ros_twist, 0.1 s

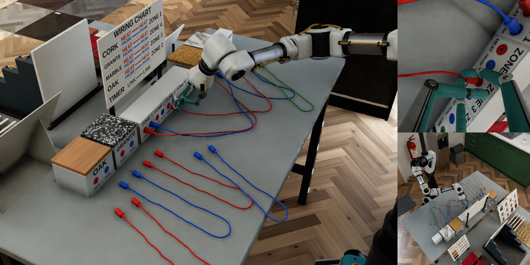R 784 -95 45, 48 -4 -88, 87 -7 48, 22, tips 0 37 173, 6 -1 199, -8 -2 199. Base. Camera 284 1056 936, 27 -73 -62, -94 -35 0

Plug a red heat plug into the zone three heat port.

twist: {linear: {x: 0.046, y: -0.011, z: -0.001}, angular: {x: 0.00, y: 0.00, z: 0.00}}
gripper: {position: 0.024}
thumb: {thumb_x: 0.000, thumb_y: 0.000, thumb_z: 0.000}
index: {index_x: 0.000, index_y: 0.000, index_z: 0.000}
middle: {middle_x: 0.000, middle_y: 0.000, middle_z: 0.000}
cmd_vel: {linear: {x: 0.000, y: 0.000}, angular: {z: 0.00}}
